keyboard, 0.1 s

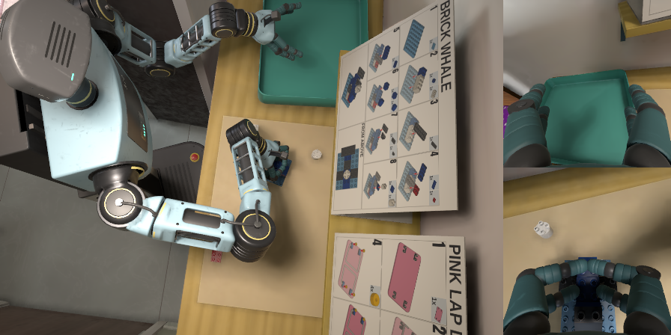R 88 1079 252, 55 80 -23, -38 0 -92, 0, tips 19 -6 108, 19 7 108, -19 19 107, -19 -17 106. L 113 870 596, 87 47 17, 4 28 -96, 112, tips 19 66 131, 19 -66 131, -19 -66 131, -19 66 131. Base. Camera 1147, -1 97 23, 100 1 0

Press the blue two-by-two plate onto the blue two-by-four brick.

R> r1
